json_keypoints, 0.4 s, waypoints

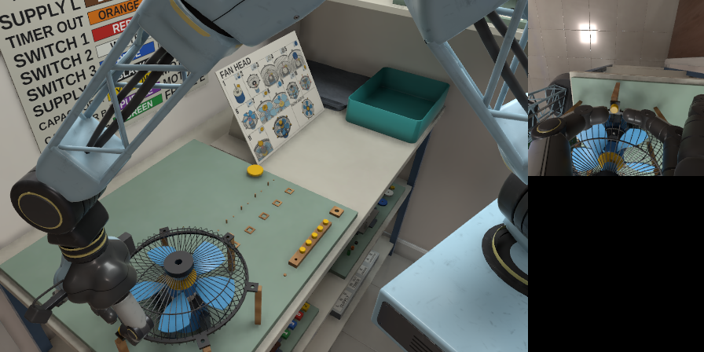R 428 533 154, -8 -2 -100, 95 29 -9, 20, tips 0 -23 158, 30 123 158, 0 21 160, -30 124 157. Base. Camera -1 584 763, 61 -49 -63, -61 -79 2
{"arm": {"points": [437.9, 535.9, 273.6, 408.8, 527.2, 155.8, 447.1, 538.7, 152.3], "thumb": [0.0, -23.0, 158.4], "index": [30.3, 123.4, 158.3], "middle": [0.0, 20.5, 160.3], "ring": [-30.3, 124.3, 157.4]}, "base": [0.0, 0.0, 0.000]}

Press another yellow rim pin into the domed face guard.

{"arm": {"points": [438.5, 493.7, 336.8, 410.3, 485.0, 218.7, 447.9, 497.5, 215.5], "thumb": [0.0, -23.2, 158.5], "index": [30.3, 125.0, 156.6], "middle": [0.0, 20.4, 160.4], "ring": [-30.3, 125.1, 156.8]}, "base": [0.2, 0.1, 0.000]}
